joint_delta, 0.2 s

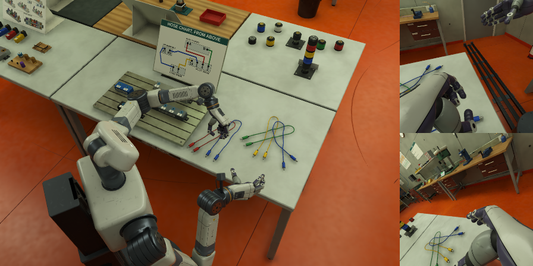R joints 21 9 -21 140 0 -88 95, 521 -82 235, 58 72 -38, 76 -65 -6, 96, tips 15 -12 123, 21 106 124, 4 106 125, -13 107 122, -28 104 102. L joints 60 52 -52 88 111 -77 -14, 529 199 136, -41 -31 -86, -61 80 0, 12, tips 17 -28 107, 17 -66 108, 6 -43 74, -10 -40 66, -21 -39 60. Torso joints 632. Base. Camera 91 -665 1400, 24 57 -78, 90 -42 -4

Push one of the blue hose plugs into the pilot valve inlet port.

R500500500499501501500500 L487474492467493495457501t500500500i500500500m500500500r500500500l500500500 B500500500
